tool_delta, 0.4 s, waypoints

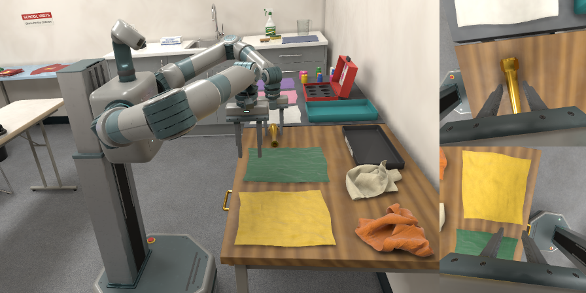R 51 519 1052, 0 100 0, -99 0 13, 50. L 185 650 1508, 0 100 0, 100 0 -10, 55. Base. Camera 1497, -4 42 91, 100 9 0

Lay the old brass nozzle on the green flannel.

R500500500 L500500509500500500500 B500500500
